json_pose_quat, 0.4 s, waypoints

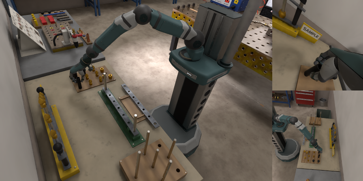R 684 -332 76, 0 0 -100, 87 -49 0, 25, tips 15 27 125, 24 68 125, 6 65 125. Base. Camera 881 586 837, -43 -59 -69, -83 55 5
{"arm": {"position": [0.684, -0.332, 0.076], "rotation": [0.002, -0.863, -0.506, 0.001], "gripper": 0.025, "thumb": [0.015, 0.027, 0.125], "index": [0.024, 0.068, 0.125], "middle": [0.006, 0.065, 0.125]}, "base": [0.000, 0.000, 0.000]}

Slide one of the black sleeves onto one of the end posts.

{"arm": {"position": [0.683, -0.332, 0.070], "rotation": [0.001, -0.863, -0.506, 0.000], "gripper": 0.016, "thumb": [0.015, 0.029, 0.125], "index": [0.024, 0.061, 0.126], "middle": [0.007, 0.060, 0.125]}}
